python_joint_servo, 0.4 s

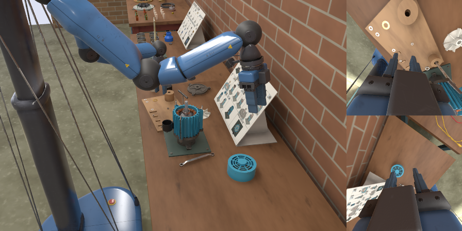R joints 8 36 83 -10 -107 36, 652 -333 383, 17 -19 -97, -74 -67 0, 46. L joints 13 -3 93 1 -90 41, 406 291 122, 0 -1 -100, 81 -59 1, 34. Torso joints 845. Base. Camera 284 -1138 906, 11 83 -55, 99 -14 -2
right.servo_j([0.139, 0.628, 1.447, -0.177, -1.871, 0.625])
right.gripper.move(0.046)
left.servo_j([0.233, -0.054, 1.617, 0.009, -1.565, 0.710])
left.gripper.move(0.034)
torso.move(0.845)
base.move(0.000, 0.000, 0.000)

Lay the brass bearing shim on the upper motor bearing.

left.servo_j([0.465, -0.010, 1.417, -0.001, -1.402, 0.709])
